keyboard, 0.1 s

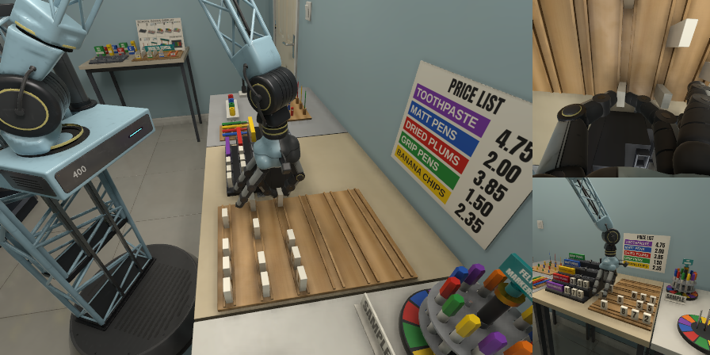R 20 462 539, 5 100 0, -99 5 -15, 9, tips 0 -18 175, 30 113 167, 0 15 178, -30 116 164. Base. Camera 525, -2 61 79, 100 3 0

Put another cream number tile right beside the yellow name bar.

> a2 r15 w1 x9 index 0 -3 2 ring 0 -2 1
